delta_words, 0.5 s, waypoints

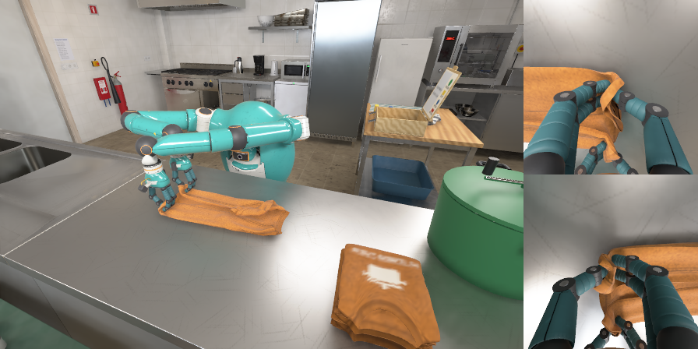R -317 548 890, 6 100 -2, 94 -7 -33, 0, tips 0 -8 143, 12 9 145, -12 9 145. L -363 547 761, 6 100 -3, -94 6 33, 0, tips 0 7 142, 12 -8 145, -12 -9 145. Base. Camera 576, 0 48 88, 100 1 0

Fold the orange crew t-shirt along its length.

R right 16 up 40 near 5 tipleft 1 close 1t500516491i500487494m500486494 L right 16 up 41 near 5 tipleft 1t500485492i500512495m500513495 B500500500
